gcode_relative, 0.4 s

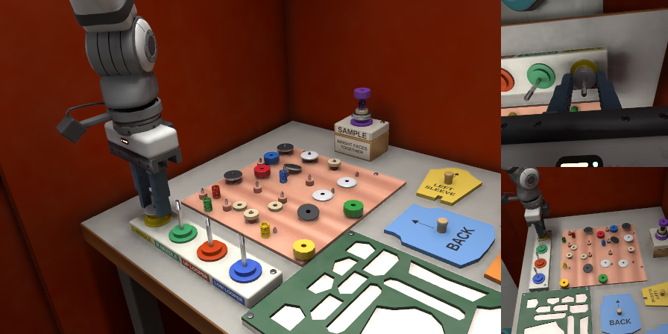R 515 51 41, 0 0 -100, 53 85 0, 31. Base. Camera 7 -243 368, 86 25 -45, 23 -97 -9

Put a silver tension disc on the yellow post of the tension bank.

G91 G1 X0.0 Y0.0 Z-5.9 A0.0 B0.0 C0.0 S22.5
